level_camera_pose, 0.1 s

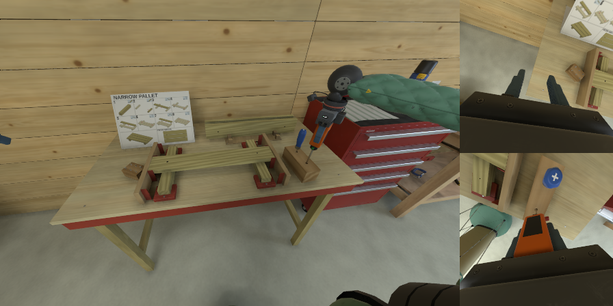R 357 337 511, 0 100 -1, 69 0 72, 42. L -674 250 356, -12 84 53, 97 -1 23, 46. Base. Head -9 39. Camera 552, 0 63 77, 100 0 0
R589584378500600499569500572042 L331563339488584553597499523046 B500500500 E500500

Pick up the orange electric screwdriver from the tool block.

R582578377500600499571500571032
